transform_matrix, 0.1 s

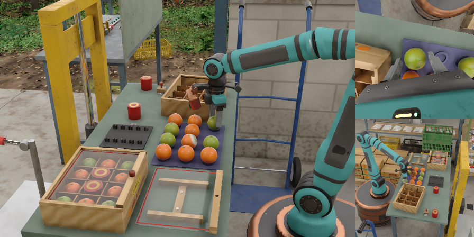R 465 -107 848, 0 0 -100, -49 87 0, 68. Base. Camera 225 1265 1570, 25 -85 -46, -96 -27 -2
matrix: -0.872 -0.489 0.002 0.465 -0.489 0.872 0.003 -0.107 -0.003 0.002 -1.000 0.848; gripper: 0.068
base: 0.000 0.000 0.000

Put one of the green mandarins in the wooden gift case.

gripper: 0.057
